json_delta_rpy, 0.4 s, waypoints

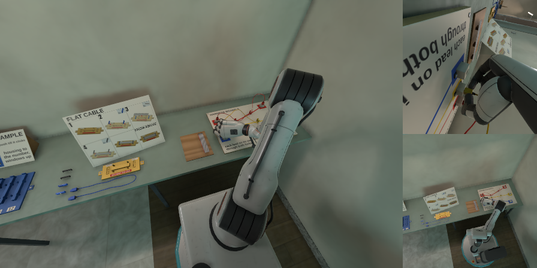R 599 -174 846, 89 1 -45, -3 100 -3, 4, tips 24 48 154, 25 83 157, 9 64 89, -14 62 79, -31 60 72. Base. Camera 13 134 1580, 59 -18 -78, -29 -96 0

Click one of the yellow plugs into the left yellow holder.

{"arm": {"position": {"x": -12.1, "y": 0.1, "z": 4.6}, "rotation": {"roll": 0.3, "pitch": -0.2, "yaw": 0.3}, "grip": 0.11, "thumb": {"thumb_x": 0.0, "thumb_y": -8.1, "thumb_z": 0.5}, "index": {"index_x": -1.0, "index_y": 7.5, "index_z": 0.0}, "middle": {"middle_x": 0.0, "middle_y": -1.2, "middle_z": 8.3}, "ring": {"ring_x": 0.0, "ring_y": -0.7, "ring_z": 5.7}, "little": {"little_x": 0.9, "little_y": -2.6, "little_z": 5.2}}, "base": {"forward": 0.0, "left": 0.1, "turn_left": 0.0}}
